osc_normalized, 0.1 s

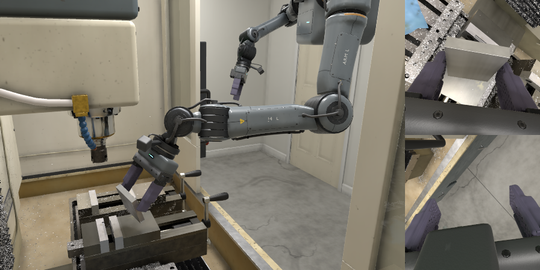R 301 -321 1231, 24 34 -91, -13 -92 -37, 94. L 551 482 1114, 51 27 -82, 75 -61 26, 65. Base. Camera 338 1148 1465, 7 -96 -28, -100 -8 0

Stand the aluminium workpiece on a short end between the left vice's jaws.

[0.000, 0.000, 0.000, 0.000, 0.000, 0.000, -1.00, 0.044, 0.003, -0.002, 0.087, -0.029, -0.059, -0.13, 0.000, 0.000, 0.000]
